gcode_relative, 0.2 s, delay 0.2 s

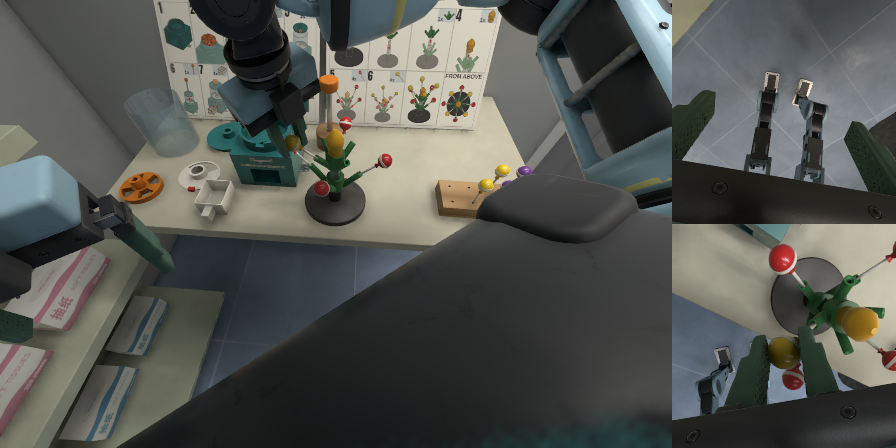R 492 -162 192, 11 -19 -98, 11 -97 20, 25. L 363 104 221, 0 0 -100, 0 -100 0, 110. Base. Camera 168 -39 455, 48 -31 -82, -54 -84 0

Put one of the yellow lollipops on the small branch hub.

T1 G91 G1 X0.0 Y0.0 Z0.5 A0.1 B0.0 C0.0 S36.9
